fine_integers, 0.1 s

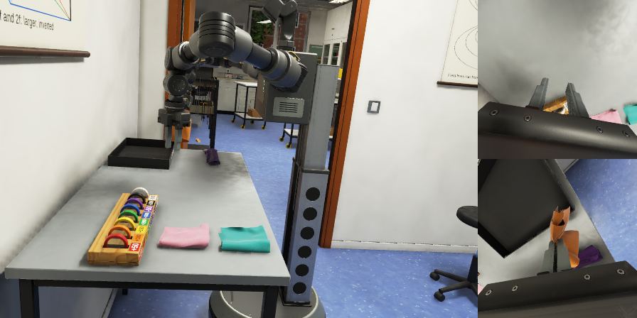R 486 -279 170, 9 21 -97, -36 -90 -22, 3. L 460 327 167, 0 0 -100, -76 65 0, 33. Base. Camera 336 1621 464, -8 -97 -25, -99 6 9
48560,-27909,17049,-28657,5565,-665,261,45967,32716,16658,-13203,28494,-23,3326,0,0,0

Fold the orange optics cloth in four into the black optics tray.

49980,-27303,17750,-29082,7337,-947,13,45959,32738,16664,-13204,28496,-31,3326,-2,0,0
